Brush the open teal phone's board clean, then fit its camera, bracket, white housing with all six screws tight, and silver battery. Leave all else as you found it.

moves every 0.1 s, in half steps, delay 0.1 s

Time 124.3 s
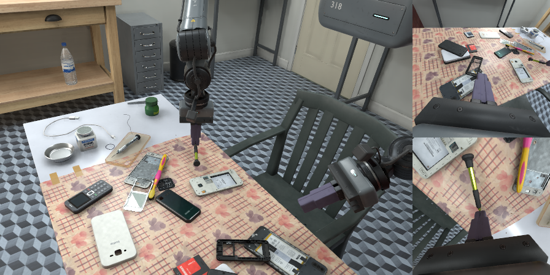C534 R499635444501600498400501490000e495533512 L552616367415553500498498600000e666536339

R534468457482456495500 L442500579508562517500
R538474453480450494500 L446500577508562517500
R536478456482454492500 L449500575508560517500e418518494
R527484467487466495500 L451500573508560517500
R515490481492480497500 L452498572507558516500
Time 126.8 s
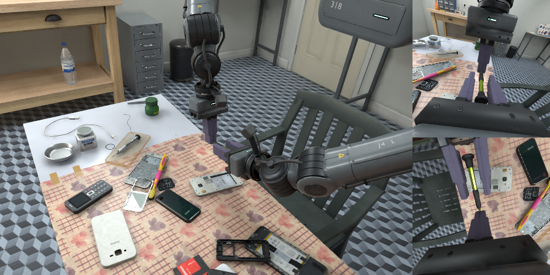C534 R509626432512598482415500447000e495530512 L515623423448526582585500553030e611555350

L490504515
L492502512
L494502508
L496502504
L497502503
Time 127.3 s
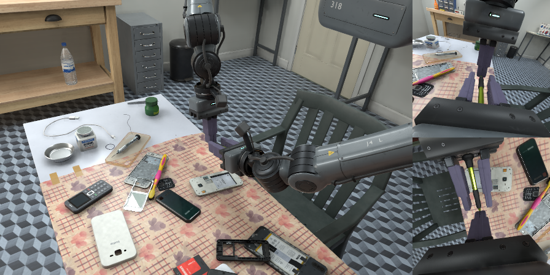C534 R509626432512598482415500447000e495530512 L513624426448526582585500553030e609557352

L500500503500500500470
L500500503
hold
hold
hold
hold
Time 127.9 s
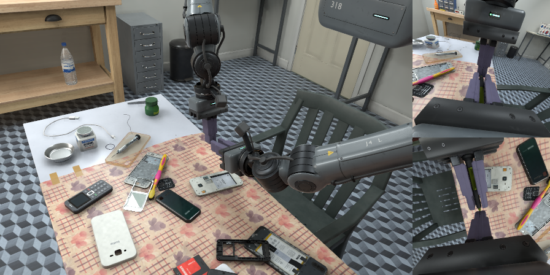C534 R509626432511598482415500447000e495530512 L513624427448526582584500553011e609557352

hold
hold
R501498499499500501522
hold
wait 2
R501500499
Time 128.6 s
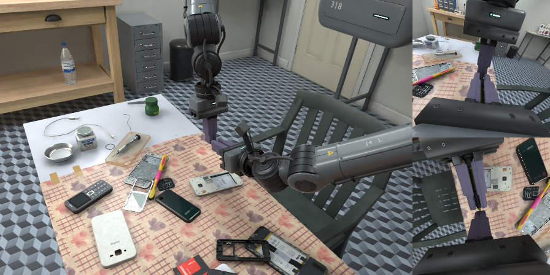C534 R509626432511598482415499447011e495530512 L513624427448526582585500553010e609557352

hold
R499500501
R496498504
R492490512
R485480525
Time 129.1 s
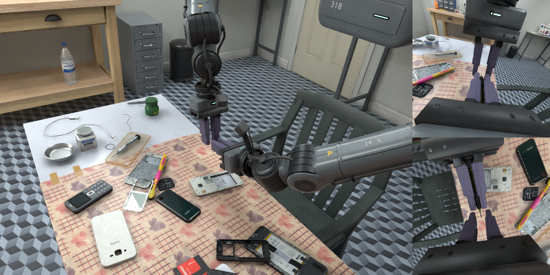C534 R509626432511598482415500447022e495530514 L513624427448526582585500553010e609557352

R475472537 L500498497501498499500
R469464548499502499500 L502496490509492492500
R467464553494508500500 L505492479519482482500
R468472554486520500500 L511488462529470470500
R474482549479532501500e512498609 L514482451540462460500e563508480
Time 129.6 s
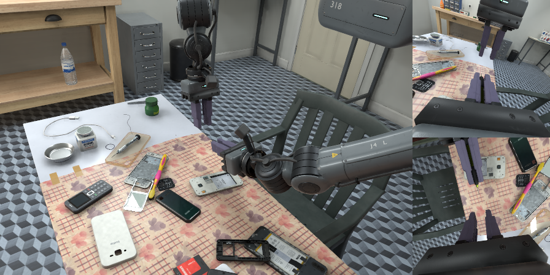C534 R501617444510597478413497451022e494526532 L513622423443524579578486561010e616559350

R479494542473542500500e521508614 L518480443547456454500
R480500535467546500500 L516480438550452451500
R482502533466548502500 L518482437551452452500
R480502535466552502500 L518484437553452454500
R479504536463554502500 L516488435554450458500
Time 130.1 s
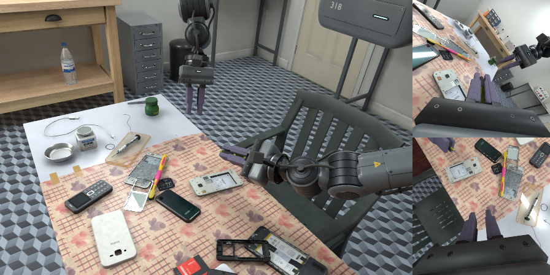C534 R495616455493587450401488493022e504530562 L518617407422523559529430565010e636560345

R477502537460554501500 L516490435558450462500
R477502540463552502500 L519492436559448464500
R479502539466548502500 L519494436561448465500e547492497
R479500536467546503500 L518496434561448468500e541490497
R480500532472542502500 L518498434560446471500e537490498
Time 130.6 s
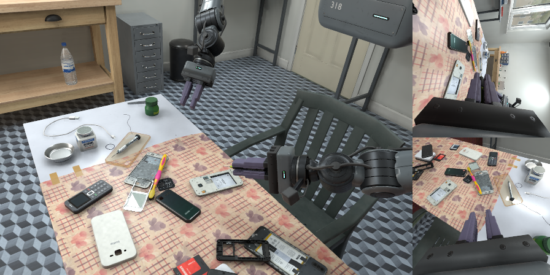C534 R490616466463566435411494545022e516533580 L523615389409529531476404516010e650559345

R486502524480528502500 L522502436560444474500
R492502512489514502500 L522506436560442479500
R496500504496506501500 L522510433560440482500
L522512436560440485500
L524514434560440488500
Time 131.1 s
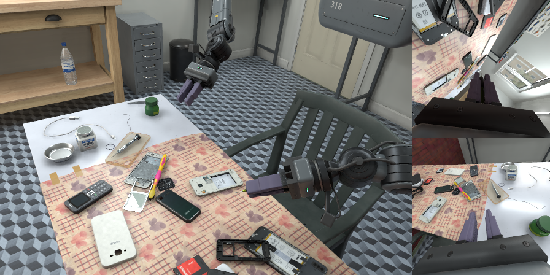C534 R487616471450558435421500561022e518535581 L529617370408540500467423446010e658558345

L524514434557438491500
L525518436555434495500
L525520436554432499500e503506503
L526522434551432502500
L528522433548430505500
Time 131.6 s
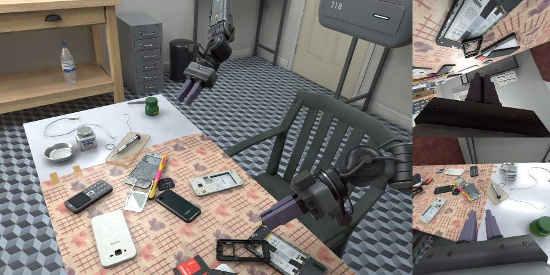C534 R487616470450558435421500561022e518535581 L535621354418552474506462408010e661559346

L528524442544434506500
L523520451537444504500
L515514467527460502500
L509508481517478501500
L505504490506490500500
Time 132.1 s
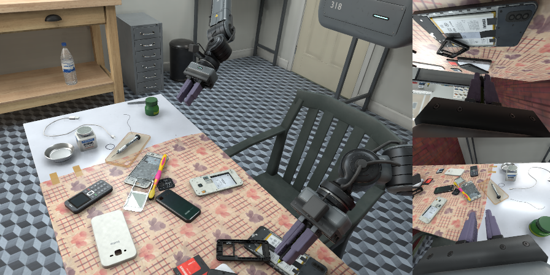C534 R487616470450558435421500561022e518535581 L541626339437563454557497418010e660562348

hold
L499498501500500500500
hold
hold
hold
